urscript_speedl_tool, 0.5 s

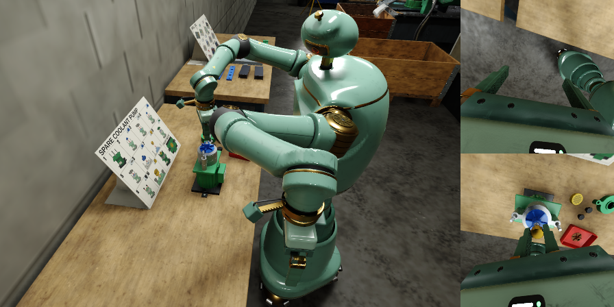R -82 599 859, 0 100 0, -27 0 96, 24. L 126 493 307, 0 100 0, 10 0 99, 110. Base. Camera 853, 1 63 78, 100 -2 0

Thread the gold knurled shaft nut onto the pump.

speedl(in_tool([0.000, -0.003, 0.001, 0.00, 0.00, -0.02]), a=5) # right
rq_move(255) # right
speedl(in_tool([0.000, 0.000, 0.000, 0.00, 0.00, 0.00]), a=5) # left
rq_move(0) # left
set_base([0.000, 0.000, 0.000])
